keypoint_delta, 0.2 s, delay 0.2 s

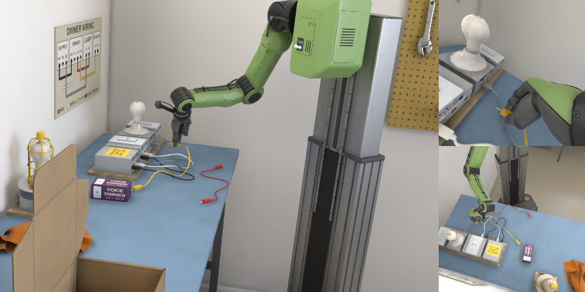R -108 625 2016, -8 100 4, 12 -3 99, 6, tips 15 34 125, 24 55 126, 8 56 125, -10 43 56. Base. Camera 701, 3 30 95, 100 -9 0

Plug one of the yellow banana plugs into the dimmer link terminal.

R464512505500499503499500491t504527489i497486494m498487493r500500500
